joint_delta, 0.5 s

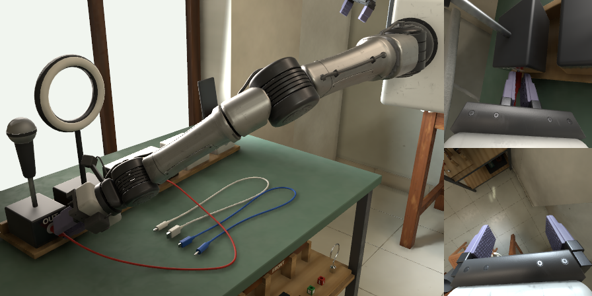R joints 37 113 -22 120 125 -71 138, 350 -447 358, 32 31 -90, 85 -51 13, 94. L joints 83 73 -128 50 -3 -3 -114, 506 844 54, 69 49 -53, -9 -67 -73, 13. Torso joints 252. Base. Camera -155 1317 529, 49 -79 -38, -85 -53 0

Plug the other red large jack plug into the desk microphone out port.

R497498504497499498500500 L492494511488513520494488 B500500500
